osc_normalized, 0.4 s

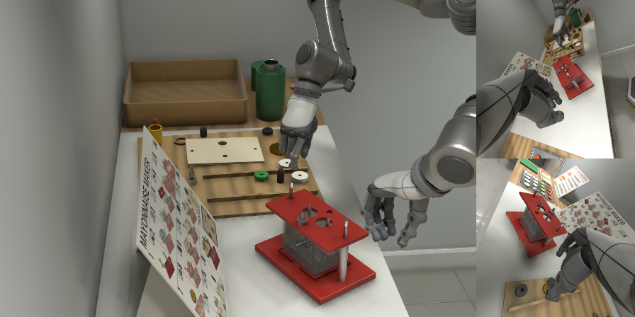R 510 -313 139, 2 -1 -100, 85 53 1, 33, tips 14 17 125, 16 85 126, 7 47 80, -11 43 71. L 653 115 248, 0 0 -100, -6 100 0, 14, tips 16 -35 134, 25 -66 135, 6 -66 135, -11 -66 131. Base. Camera 1401 765 925, -49 -72 -49, -83 56 0

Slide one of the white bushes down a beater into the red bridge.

[-0.179, -0.306, -0.116, 0.003, 0.002, -0.455, 0.36, 0.000, 0.000, 0.000, 0.000, 0.000, 0.000, 0.000, 0.000, 0.000, 0.000, 0.000, 0.000, 0.000, -0.002, 0.000, 0.000, 0.000, 0.000, 0.73, 0.000, 0.000, 0.000, 0.000, 0.000, 0.000, 0.000, 0.000, 0.000, 0.000, 0.000, 0.000, 0.000, 0.000, 0.000]
